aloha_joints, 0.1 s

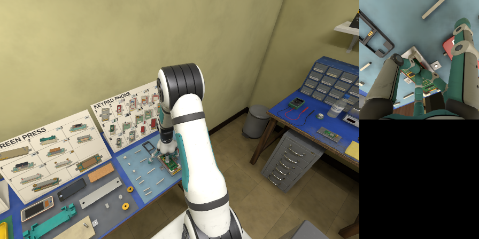R joints 19 39 114 1 27 159, 506 -152 23, 0 0 -100, -100 -3 0, 5, tips 0 -11 131, 101 -33 139, 7 8 132, -7 8 132, -98 -32 141. Torso joints 740. Base. Camera 9 136 850, 58 -43 -69, -60 -80 0
[0.332, 0.674, 1.992, 0.009, 0.478, 2.772, 0.03, 0.000, -0.011, 0.131, 0.101, -0.033, 0.139, 0.007, 0.008, 0.132, -0.007, 0.008, 0.132, -0.098, -0.032, 0.141, 0.740, 0.000, 0.000, 0.000]

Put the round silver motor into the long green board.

[0.333, 0.666, 1.992, 0.009, 0.485, 2.771, 0.06, 0.000, -0.014, 0.131, 0.104, -0.034, 0.137, 0.009, 0.010, 0.132, -0.009, 0.010, 0.132, -0.101, -0.033, 0.138, 0.740, 0.000, 0.000, 0.000]
